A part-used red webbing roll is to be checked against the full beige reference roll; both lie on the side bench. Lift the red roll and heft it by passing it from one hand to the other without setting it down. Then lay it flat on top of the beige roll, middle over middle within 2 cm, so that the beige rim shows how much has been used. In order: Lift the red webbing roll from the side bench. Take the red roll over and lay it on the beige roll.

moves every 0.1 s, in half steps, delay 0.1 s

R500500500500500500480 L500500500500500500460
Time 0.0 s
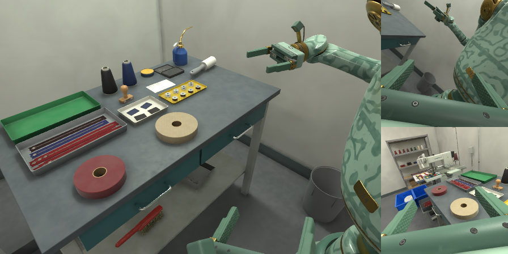C538 R553575429405507469469497595110e657578397 L531590304552507585578457455110e563580219

R490500496500500497500 L497498503500496497460
R472500488501502493500 L489498508501492493460
R444502480503504486500 L477498514504486487480
R418504471503506480500 L467500521506478480500
R404504465503506475500 L460500525507472476500
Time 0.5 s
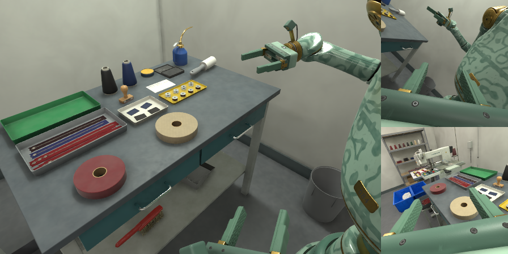C538 R541576424406517472471499596090e654578404 L527589307543500590578450462060e565583221

R400502461505506473500e449492591 L457498528506470475500
R399502459503506475500e424500591 L456498526506470475500
R397502461503508475500e401506585 L457500525506470475500
R399502462505508473500e382506579 L456500524506470475500
R400502463505508473500 L456500524506470475500
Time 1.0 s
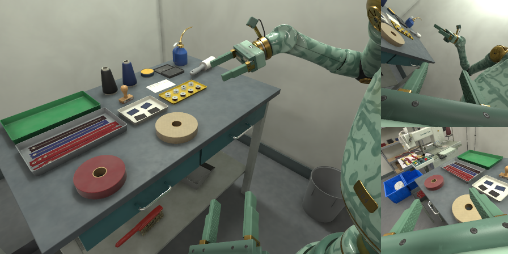C538 R515577413411540477476502597090e632578426 L515589314516487598572434479060e570589228

R400502463505508473500 L456502524507470476500
R400500463505508473500 L456500524507470476500
R401502465505510473500 L457500522506470475500
R403502466503510472500e349470514 L457502522506470475500
R403502466503508472500e350470493 L456502521507470476500
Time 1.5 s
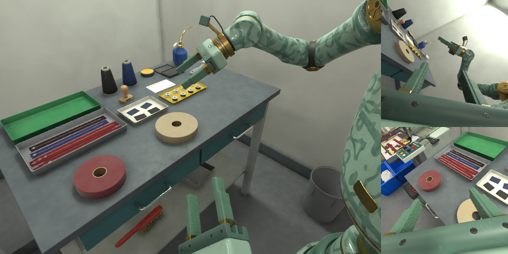C538 R488579403422561485483503599090e592572437 L503590320486481597559420493060e576595236

R401500462502506473500e354456486 L456502521507470476500
R401502462502506473500e363442480 L459502521506470475500
R403500463503508475500e372434469 L459502521506470475500
R404500462505508473500e376428453 L457502519506470475500
R404500459503506472500e382426439 L457504519507470476500
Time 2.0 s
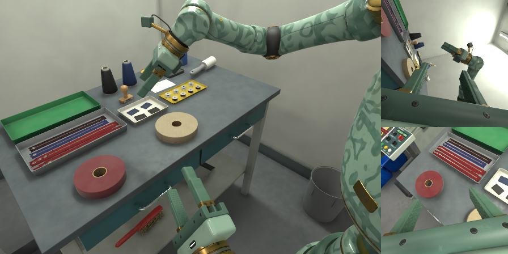C538 R462580392439579492490502599090e557557429 L491591325456482588540408501060e580598245

R404500459502506473500e388420425 L459504518507470476500
R406500461503506475500e398416407 L459506518506470475500
R420496467503506480500e416422403 L459504518506470475500
R444494474502504484500e440438413 L460506519506472475500
R468496487e465462442 L466498522507476479500e433474462
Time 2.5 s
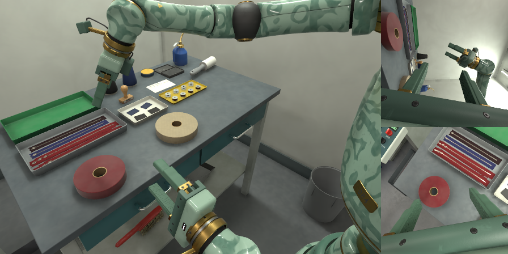C538 R440580383457590498495500600090e533538406 L480593330431490572517401503060e578598252

R489496494500502497500 L472500517507478482500e410456440
R499498499 L473510507504478482500
L476512504502482484500
L482506507500486486500
L487502507500490492500
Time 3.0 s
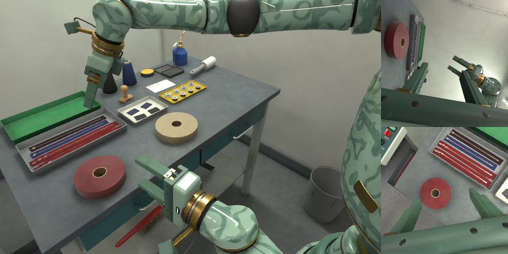C538 R438580382458591498496500600090e531536403 L473594333419499558502400500060e563590245

hold
hold
R501498499
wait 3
L501498499
hold
hold
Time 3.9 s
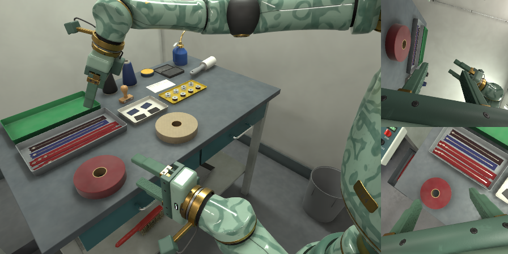C538 R438580382458591498496500600090e531536403 L472594333418500557500400500060e562590246

hold
R500504500 L501504501
R500514500e499510504 L500514500501500499500e507520504
R500528500e497522511 L501528499e510540507
R500542500e496532516 L500542500e511554509
R499548501e496538516 L499548501e513558513
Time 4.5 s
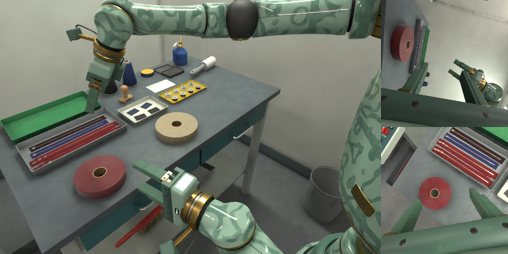C538 R438586382458591498496500600090e531540405 L472600333418500557500400500060e564597248

R500552500e494544514 L500552500e514558511
R501546499e494542514 L501546499e508552506
R501540499e494538514 L501542499e503548503
R500538500e493538513 L503540500499500499500e503548503
R500538500e493538513 L501538501e500548500
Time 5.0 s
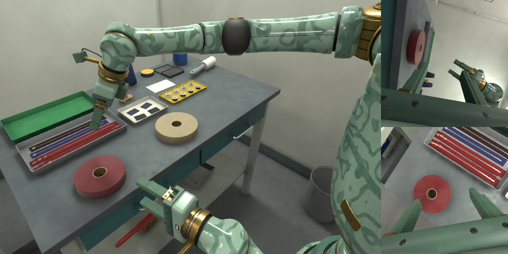C538 R438599382458591498496500600090e529551409 L472613333418501557499400500060e566611250

R501538499e494540514 L500538500e497548500
R500538500e494540514 L499538499e499548499
R501542501e494540514 L501540499e501550501
R501542499e493540515 L501540499e503550503
R500536500e493538515 L501538501e500548500
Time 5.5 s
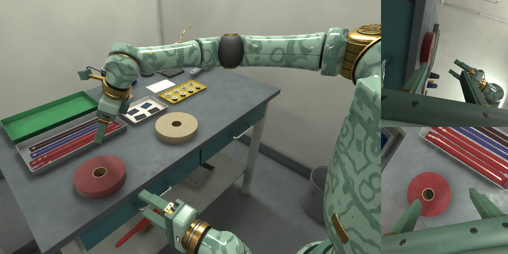C538 R438610382458591498496500600090e528562413 L472624333418501557499400500060e567624250

R501534499e493538515 L501536501e500548500
R503534500e493538515 L501534499e499548499
R503526500e493534518 L501526499501500501500e494546494
Re496518513 L501514499e494532497
L501500501
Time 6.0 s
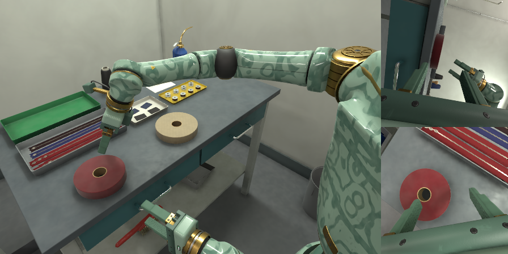C538 R438618382458591498496500600090e526571417 L472632333418501557499400500060e566636249

hold
R503500500
hold
hold
R497508500 L501500499
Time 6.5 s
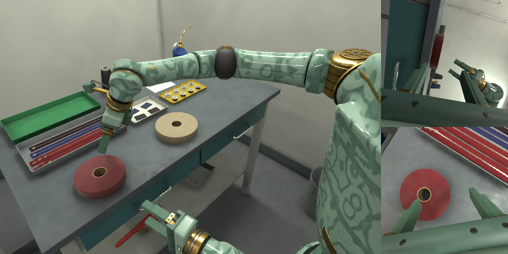C538 R438618382458591498496500600090e526570417 L472632334418500557500400500060e565636249

R492518500
R483530500
R479536501501498501500
R483532500
R490524501
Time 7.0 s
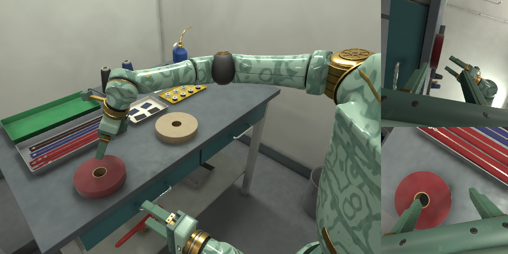C538 R434625382458591498495500600090e524574413 L472632333418500557500400500060e566636249

R494510500
hold
hold
R501500501
R501500501
hold
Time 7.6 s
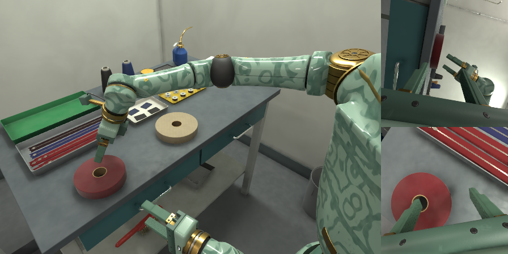C538 R433627382458591498495500600090e524575412 L472632333418500557500400500060e566636249

R501504499
R500512494
R500526489500498500500
R502538484
R500542486500498500500
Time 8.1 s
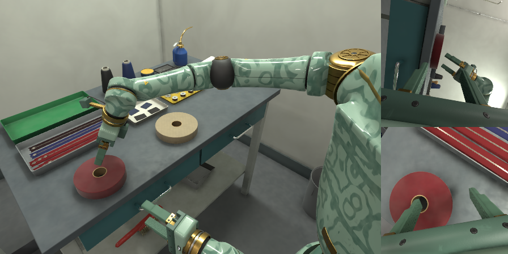C538 R433631381458591498495500600090e523577410 L472632333418500557500400500060e566636249

R499538490500498500500
R501528493
R507518490
R517510480
R527502471
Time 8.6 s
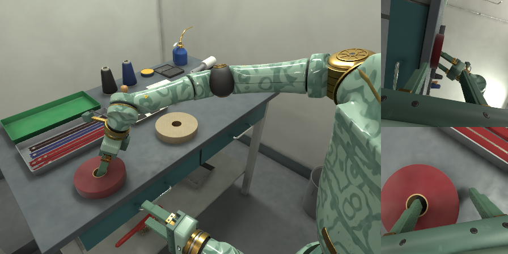C538 R434638378458590497494500600090e524581409 L472632334418500557500400500060e566636249

R536502462
R539504459
R537504458
R536504462
R530502471
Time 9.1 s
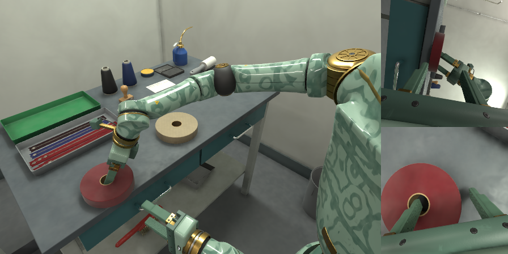C538 R443638369457590497494500600090e526582413 L472632334418500557500400500060e566636249

R520496480
R511482489
R503460494
R501434501500500500488 L496504504
R503416509 L486512511
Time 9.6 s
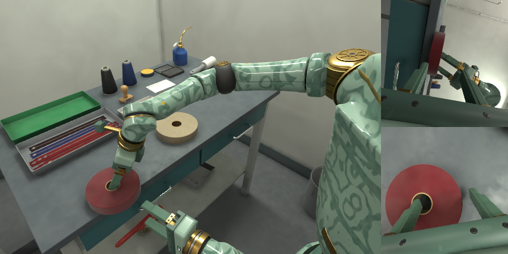C538 R446633365458591497494500600090e525578414 L472632333418500557500400500060e566636250

R505406520 L471520519499498501500
R510402533500502500500 L460528525
R512402541499504499500 L461528526
R512404544500506497500 L473522521
R511418537 L486514511
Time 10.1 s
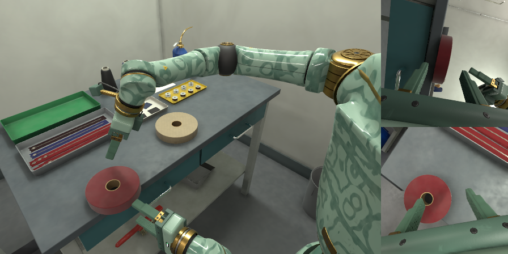C538 R448608373458591498496500600078e527564421 L463638339417500556500400500060e564635263

R507438527 L494506503
R504464516500502500500
L500500500
hold
hold
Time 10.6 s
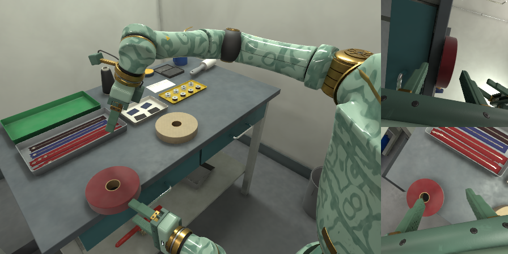C538 R449597378458591499498500600078e529559423 L462639340417500556500400500060e564635265

hold
L496498504
L486498511
L476498518
L471500522
L476498521
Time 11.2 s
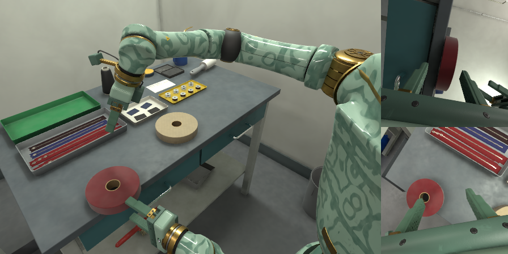C538 R449597378458591499498500600078e529559422 L458639343417500556500400500060e562633272

R503498500 L484498515500500500460
L493500507500500500460
L497500503500500500460
L499508499499500499470
hold
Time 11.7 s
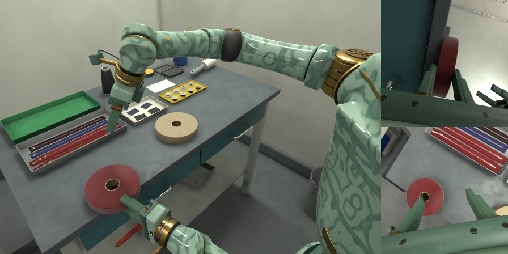C538 R449596378458591499498500600078e529559423 L455638346417499556501400500030e560631276

hold
hold
hold
L500506500
hold
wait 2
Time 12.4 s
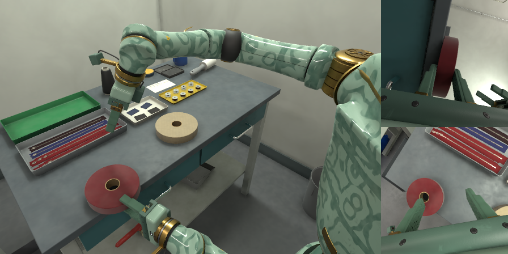C538 R449597378458591499498500600078e529559423 L455638346417499556501400500030e560631276

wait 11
L501496501e496500493
L501484501e499502496
R503498506 L500462506500502503500e503500506
R507498516500502500500 L503438514500504508500
R517498534500504500500 L507418535500508520500
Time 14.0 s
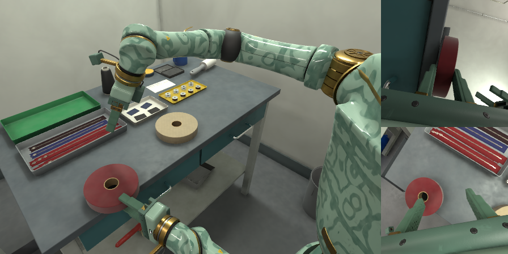C538 R449597380458591500498500600078e530559424 L454635346417500556501400501030e560631275

R523498550500504500500 L506408555501510530500
R522500548499504499500 L505424562501508533500
R515500536 L505438562500510534500
R508500517 L506438561500510534500
L505442557498510530500
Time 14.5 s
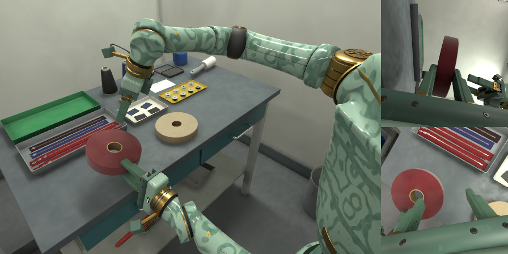C538 R453597390459591500501500600078e535560430 L455615362425477563529404500030e551624280

L505456545500508523500
L504470530501504516500
R501498499 L504484513500502508500
L503492503
hold
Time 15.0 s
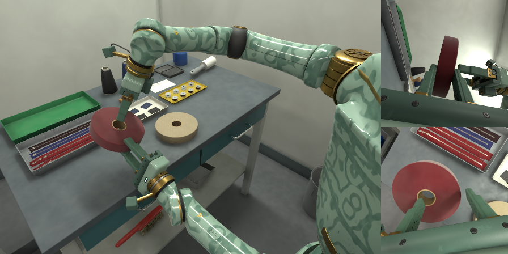C538 R453597390459591500501500600078e535560430 L455608369431469566541409500030e546619283

hold
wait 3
R503496500
hold
R501498499
hold
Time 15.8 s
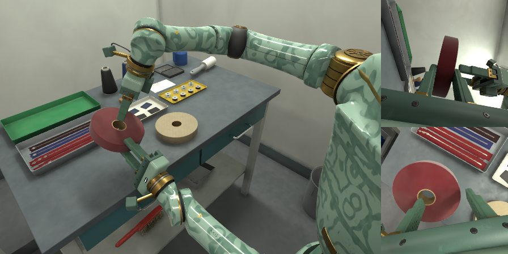C538 R454596390459591500501500600078e535560430 L455608369431469566541409500030e546620283

hold
R501506501504502501500
R497516503506502503500
R493526504506502503500
R490532504506502503500
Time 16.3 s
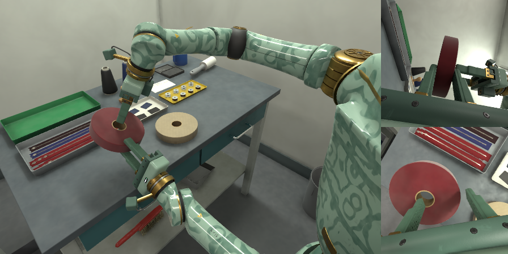C538 R453600390458591503502497600078e535561430 L455608369431469566541409500030e546620283

R489532503
R487528501
R490520501
R494512500499500501460
R499506499499500501460
